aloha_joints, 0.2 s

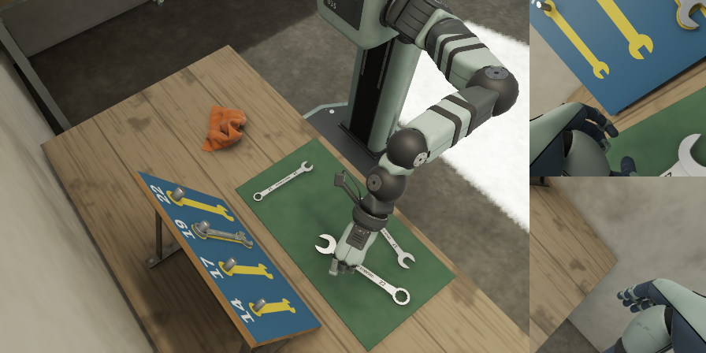R joints 155 42 57 108 71 -15 -27, 487 -221 229, 0 0 -100, 100 0 0, 81, tips 13 -10 103, 18 89 104, 3 90 105, -11 90 102. L joints 125 67 56 77 57 6 -58, 561 511 59, 4 -2 -100, -92 -39 -3, 17, tips 14 -19 90, 14 -60 91, 5 -37 63, -8 -33 55. Torso joints 633. Base. Camera 846 706 918, -28 -45 -85, -81 58 -4
[2.190, 1.169, 0.972, 1.353, 1.001, 0.105, -1.006, 0.21, 0.014, -0.019, 0.090, 0.014, -0.060, 0.091, 0.005, -0.037, 0.063, -0.008, -0.033, 0.055, 2.704, 0.726, 0.999, 1.882, 1.238, -0.269, -0.472, 1.00, 0.013, -0.010, 0.103, 0.018, 0.089, 0.104, 0.003, 0.090, 0.105, -0.011, 0.090, 0.102, 0.633, 0.000, 0.000, 0.000]

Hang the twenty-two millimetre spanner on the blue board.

[2.201, 1.210, 0.924, 1.320, 1.030, 0.001, -1.181, 0.21, 0.014, -0.019, 0.090, 0.014, -0.060, 0.091, 0.005, -0.037, 0.063, -0.008, -0.033, 0.055, 2.704, 0.725, 0.999, 1.883, 1.239, -0.269, -0.471, 1.00, 0.013, -0.010, 0.103, 0.018, 0.089, 0.104, 0.003, 0.090, 0.105, -0.011, 0.090, 0.102, 0.633, 0.000, 0.000, 0.000]
